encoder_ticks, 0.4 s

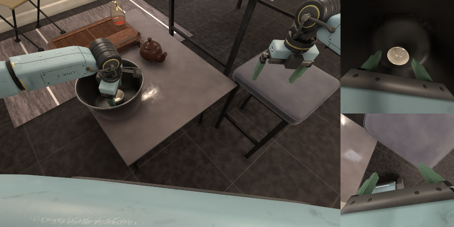R joints 66 40 -67 76 -109 92 -148, 534 -289 154, 0 0 -100, 0 -100 0, 110. L joints 59 40 -80 89 -127 81 -39, 489 259 55, 15 17 -97, -99 2 -14, 83. Torso joints 11. Camera 90 7 579, 53 6 -85, 10 -99 0
2798,2501,1282,2913,804,3093,367,110,2716,2507,1134,3064,608,2970,1607,83,11

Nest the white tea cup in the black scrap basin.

2798,2501,1282,2913,804,3093,367,110,2799,2548,1177,3166,682,3090,1619,83,11
